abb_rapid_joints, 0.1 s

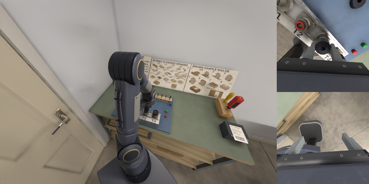R joints 9 4 14 94 -21 85 8, 391 -279 1196, 0 0 -100, 0 -100 0, 110. L joints -15 15 -48 122 -10 37 53, 319 368 975, 0 0 -100, 97 -23 0, 41. Torso joints 580. Base. Head 54 45. Camera 20 65 1597, 42 57 -71, 80 -59 0
T_ROB_R: MoveAbsJ [8.5,3.8,13.9,93.6,-20.9,85.1,7.6], vmax, fine, tool0;
T_ROB_R: g_MoveTo 110.0;
T_ROB_L: MoveAbsJ [-15.2,14.8,-48.1,122.3,-10.3,37.5,53.5], vmax, fine, tool0;
T_ROB_L: g_MoveTo 41.5;
Set_torso [580.3];
Set_base [0.0,0.0,0.0];
Set_head [53.5,44.9];

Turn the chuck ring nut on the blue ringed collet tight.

T_ROB_L: MoveAbsJ [-9.2,13.5,-41.2,122.2,-13.8,37.8,28.2], vmax, fine, tool0;
T_ROB_L: g_MoveTo 31.7;
Set_base [0.1,0.0,0.0];
Set_head [53.4,44.9];
